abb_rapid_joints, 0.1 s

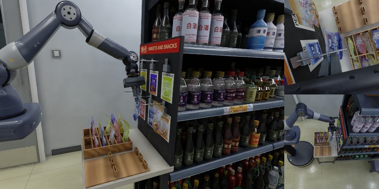R joints -5 53 62 -19 61 -75, 647 -12 994, 11 -28 -95, -99 0 -11, 2. Torso joints 583. Camera 370 -758 1203, 37 90 -22, 93 -37 3
MoveAbsJ [-5.1,53.2,62.3,-19.4,60.9,-75.3], vmax, fine, tool0;
g_MoveTo 1.9;
Set_torso [582.6];

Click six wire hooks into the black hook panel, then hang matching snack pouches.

MoveAbsJ [-4.9,53.2,63.1,-22.0,52.9,-72.0], vmax, fine, tool0;
g_MoveTo 0.0;
